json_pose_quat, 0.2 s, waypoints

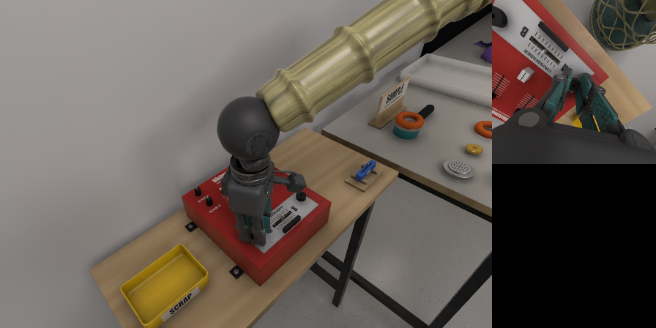R 509 -17 97, 1 -1 -100, -60 80 -1, 18. Camera 208 162 564, 66 -37 -65, -54 -84 -6
{"arm": {"position": [0.509, -0.017, 0.097], "rotation": [0.003, -0.318, 0.948, -0.004], "gripper": 0.018}}

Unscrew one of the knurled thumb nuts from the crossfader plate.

{"arm": {"position": [0.506, -0.019, 0.096], "rotation": [-0.002, -0.545, 0.838, -0.003], "gripper": 0.009}}
